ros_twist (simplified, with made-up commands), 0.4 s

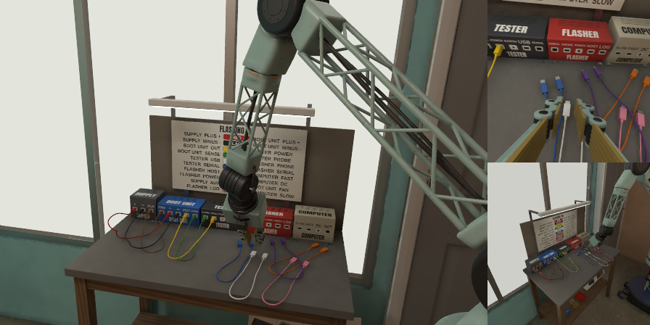R 540 -595 71, -7 -56 -82, -99 13 0, 26. Camera 386 554 694, 16 -94 -28, -98 -18 4

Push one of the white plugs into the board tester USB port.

twist: {linear: {x: 0.002, y: 0.000, z: -0.085}, angular: {x: 0.00, y: 0.00, z: 0.00}}
gripper: {position: 0.026}
